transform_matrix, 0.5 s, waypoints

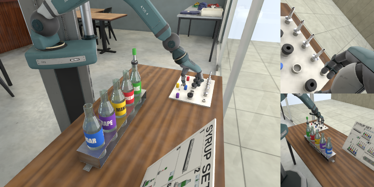R 277 637 95, 0 -1 -100, 34 94 -1, 38, tips 15 21 125, 24 74 126, 6 73 126. Base. Camera 935 236 506, -82 18 -54, 22 97 -1
matrix: -0.939 0.345 -0.004 0.277 0.345 0.939 -0.010 0.637 0.001 -0.010 -1.000 0.095; gripper: 0.038; thumb: 0.015 0.021 0.125; index: 0.024 0.074 0.126; middle: 0.006 0.073 0.126
base: 0.000 0.000 0.000

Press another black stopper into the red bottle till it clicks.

matrix: -0.939 0.345 -0.001 0.278 0.345 0.939 0.001 0.647 0.001 0.001 -1.000 0.080; thumb: 0.015 0.020 0.125
